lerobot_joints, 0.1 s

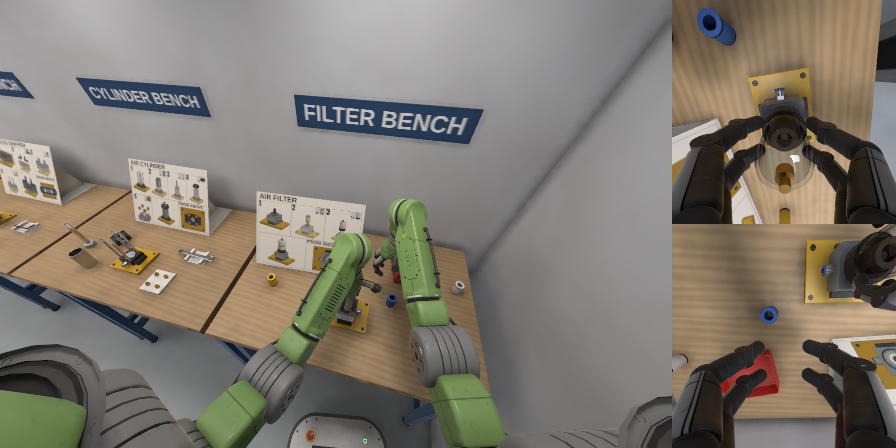R joints -6 -1 68 43 123 144 49, 544 -146 147, 0 0 -100, 17 98 0, 41, tips 18 -29 147, 18 29 147, -18 29 147, -18 -29 147. L joints -29 -7 56 65 117 151 126, 452 -8 110, 0 0 -100, -94 35 0, 45, tips 19 31 146, 18 -30 147, -18 -30 147, -18 30 147. Torso joints 836. Base. Camera 115 5 785, 70 5 -71, 7 -100 0
{"right_j1.pos": -6.4, "right_j2.pos": -0.7, "right_j3.pos": 68.4, "right_j4.pos": 43.3, "right_j5.pos": 122.8, "right_j6.pos": 144.3, "right_j7.pos": 49.2, "right_grip.pos": 33, "right_thumb_x.pos": 18.4, "right_thumb_y.pos": -28.5, "right_thumb_z.pos": 146.9, "right_index_x.pos": 18.4, "right_index_y.pos": 28.7, "right_index_z.pos": 146.6, "right_middle_x.pos": -18.4, "right_middle_y.pos": 28.7, "right_middle_z.pos": 146.6, "right_ring_x.pos": -18.4, "right_ring_y.pos": -28.6, "right_ring_z.pos": 146.9, "left_j1.pos": -29.2, "left_j2.pos": -7.3, "left_j3.pos": 56.3, "left_j4.pos": 64.9, "left_j5.pos": 117.4, "left_j6.pos": 150.6, "left_j7.pos": 126.1, "left_grip.pos": 36, "left_thumb_x.pos": 19.3, "left_thumb_y.pos": 31.0, "left_thumb_z.pos": 146.0, "left_index_x.pos": 18.4, "left_index_y.pos": -30.1, "left_index_z.pos": 146.6, "left_middle_x.pos": -18.4, "left_middle_y.pos": -29.8, "left_middle_z.pos": 146.6, "left_ring_x.pos": -18.4, "left_ring_y.pos": 30.3, "left_ring_z.pos": 146.6, "t1.pos": 836.2, "forward.pos": 0.0, "left.pos": 0.0, "turn_left.pos": 0.0}

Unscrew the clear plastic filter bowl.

{"right_j1.pos": -6.4, "right_j2.pos": -0.8, "right_j3.pos": 68.5, "right_j4.pos": 43.3, "right_j5.pos": 122.7, "right_j6.pos": 144.3, "right_j7.pos": 49.2, "right_grip.pos": 33, "right_thumb_x.pos": 18.4, "right_thumb_y.pos": -28.7, "right_thumb_z.pos": 147.1, "right_index_x.pos": 18.4, "right_index_y.pos": 29.3, "right_index_z.pos": 146.9, "right_middle_x.pos": -18.4, "right_middle_y.pos": 29.3, "right_middle_z.pos": 146.9, "right_ring_x.pos": -18.4, "right_ring_y.pos": -29.0, "right_ring_z.pos": 147.0, "left_j1.pos": -29.2, "left_j2.pos": -9.6, "left_j3.pos": 60.8, "left_j4.pos": 61.2, "left_j5.pos": 120.3, "left_j6.pos": 147.0, "left_j7.pos": 102.5, "left_grip.pos": 39, "left_thumb_x.pos": 18.3, "left_thumb_y.pos": 32.0, "left_thumb_z.pos": 147.0, "left_index_x.pos": 18.4, "left_index_y.pos": -32.9, "left_index_z.pos": 146.6, "left_middle_x.pos": -18.4, "left_middle_y.pos": -32.8, "left_middle_z.pos": 146.6, "left_ring_x.pos": -18.4, "left_ring_y.pos": 32.1, "left_ring_z.pos": 146.5, "t1.pos": 836.1, "forward.pos": 0.1, "left.pos": 0.0, "turn_left.pos": 0.0}
